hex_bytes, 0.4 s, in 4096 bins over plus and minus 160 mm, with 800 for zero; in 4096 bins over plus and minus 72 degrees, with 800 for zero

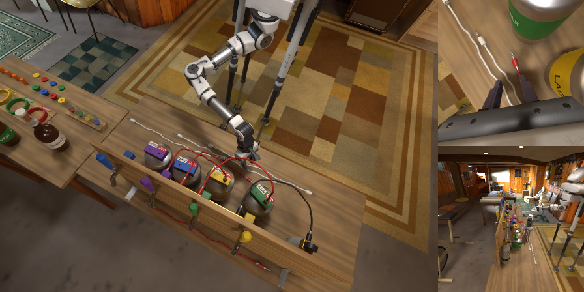R 195 976 423, 23 94 -25, -74 -1 -68, 37. Base. Camera 1085, 5 88 47, 100 -5 0

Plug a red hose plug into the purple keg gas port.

85386C8EE800800800AA1800800800
